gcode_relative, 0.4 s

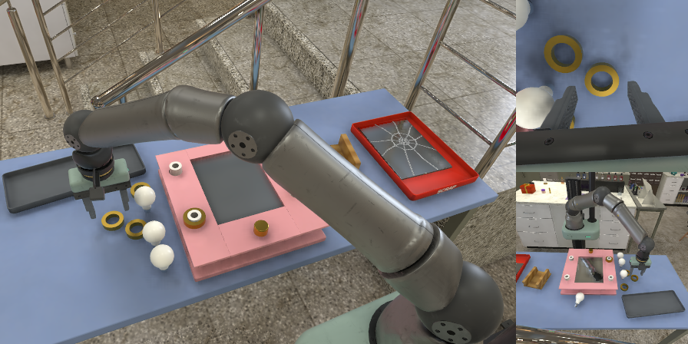R 555 432 914, 0 0 -100, 3 100 0, 60. Base. Camera -72 414 1626, 62 -34 -71, -41 -91 8

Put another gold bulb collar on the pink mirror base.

G91 G1 X1.2 Y0.0 Z-34.3
